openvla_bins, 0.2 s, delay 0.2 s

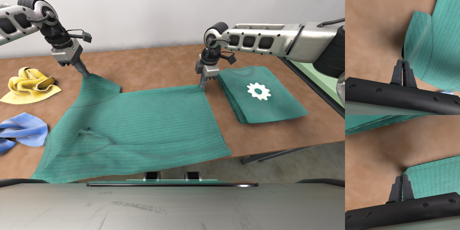R 141 -144 547, 0 53 85, 16 84 -52, 4. L -386 -185 510, -1 53 85, 13 84 -53, 5. Base. Head 0 58. Camera 1232, 0 -53 -85

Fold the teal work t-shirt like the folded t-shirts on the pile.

130 133 117 128 128 128 14 132 140 98 128 128 128 16 128 128 128 128 128
